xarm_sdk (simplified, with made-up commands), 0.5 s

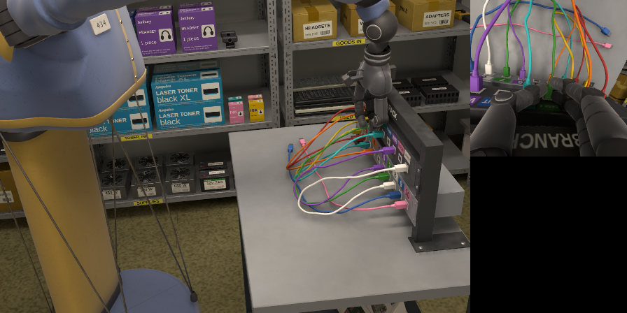R 850 -37 167, -4 15 -99, -46 88 15, 5, tips 0 -14 175, 15 11 176, -15 15 179. Base. Camera 881 -1337 802, -25 83 -49, 96 25 -7
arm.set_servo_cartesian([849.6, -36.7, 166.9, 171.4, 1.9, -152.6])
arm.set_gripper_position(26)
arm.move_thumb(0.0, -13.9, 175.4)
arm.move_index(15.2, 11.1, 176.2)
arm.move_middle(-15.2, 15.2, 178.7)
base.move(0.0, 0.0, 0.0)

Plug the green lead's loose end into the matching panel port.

arm.set_servo_cartesian([846.2, -37.8, 166.4, 171.6, 2.7, -152.9])
arm.set_gripper_position(0)
arm.move_thumb(0.0, -1.6, 170.1)
arm.move_index(15.2, 2.3, 173.0)
arm.move_middle(-15.2, 0.1, 172.6)
base.move(0.6, 0.2, 0.1)
